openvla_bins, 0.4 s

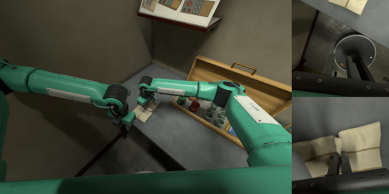R 1 69 749, 0 66 75, -64 58 -50, 7. L -101 140 534, -1 67 75, 91 31 -27, 28. Base. Head -3 49. Camera 623, 0 -66 -75

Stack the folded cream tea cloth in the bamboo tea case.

128 122 121 128 128 128 9 128 128 128 128 128 128 66 128 128 128 128 128
